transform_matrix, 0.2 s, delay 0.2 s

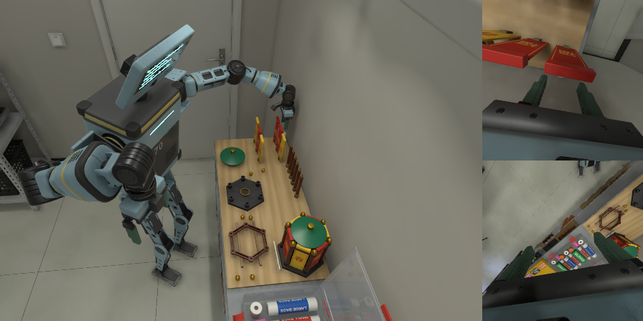R 379 -453 592, 0 0 -100, 0 100 0, 110. L 469 629 149, 3 2 -100, -49 87 0, 56. Base. Camera 733 -779 1273, -24 65 -72, 92 39 4
right matrix: -1.000 0.001 -0.003 0.379 0.001 1.000 0.000 -0.453 0.003 0.000 -1.000 0.592; gripper: 0.110
left matrix: -0.871 -0.491 0.026 0.469 -0.490 0.871 0.017 0.629 -0.031 0.002 -1.000 0.149; gripper: 0.056
base: 0.000 0.000 0.000

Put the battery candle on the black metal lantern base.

right matrix: -1.000 0.001 -0.003 0.379 0.001 1.000 0.000 -0.453 0.003 0.000 -1.000 0.593
left matrix: -0.871 -0.491 0.029 0.470 -0.491 0.871 0.018 0.629 -0.035 0.001 -0.999 0.089
